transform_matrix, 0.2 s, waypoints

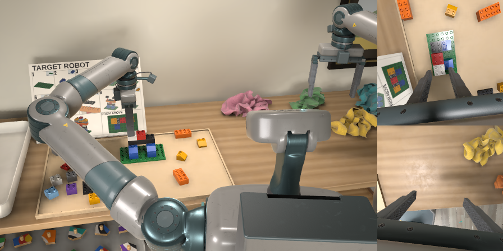R 654 -260 260, 0 0 -100, 0 -100 0, 128. L 622 421 114, 1 0 -100, -97 -23 -1, 46. Base. Camera -571 167 859, 85 3 -52, 5 -100 1
right matrix: 1.000 0.000 -0.002 0.654 0.000 -1.000 -0.001 -0.260 -0.002 0.001 -1.000 0.260; gripper: 0.128
left matrix: 0.226 -0.974 0.007 0.622 -0.974 -0.226 0.001 0.421 0.000 -0.007 -1.000 0.114; gripper: 0.046
base: 0.000 0.000 0.000

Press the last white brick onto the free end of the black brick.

right matrix: 1.000 0.000 -0.001 0.654 0.000 -1.000 0.000 -0.260 -0.001 0.000 -1.000 0.259
left matrix: 0.293 -0.956 0.006 0.590 -0.956 -0.293 0.002 0.460 0.000 -0.006 -1.000 0.130
